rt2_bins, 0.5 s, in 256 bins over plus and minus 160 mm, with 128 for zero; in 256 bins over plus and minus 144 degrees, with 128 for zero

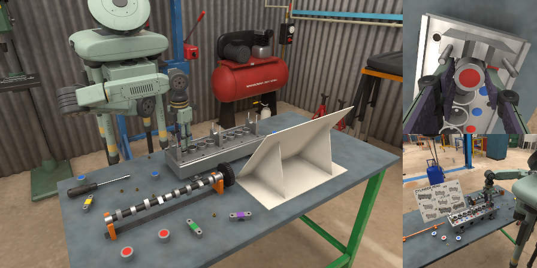R 542 57 136, 0 0 -100, -97 -24 0, 33. Base. Camera 1382 -326 652, -77 43 -47, 50 86 -3

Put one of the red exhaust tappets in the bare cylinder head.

0 128 127 120 128 128 128 191 128 128 128
